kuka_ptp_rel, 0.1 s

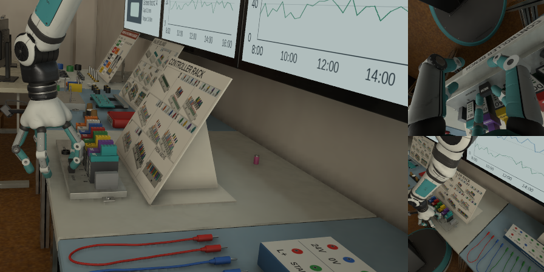R joints 60 92 127 -11 -44 -54, 160 -106 814, 15 1 -99, 99 4 15, 77, tips 0 -48 147, 45 -15 147, 19 42 145, -19 42 145, -45 -15 147. Torso joints 983. Base. Camera 124 -1185 1160, 32 92 -24, 95 -31 9

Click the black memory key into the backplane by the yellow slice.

GRIP(75.3)
SET_middle({middle_x 8.0, middle_y -0.1, middle_z 1.6})
SET_ring({ring_x -7.9, ring_y -0.9, ring_z 1.3})
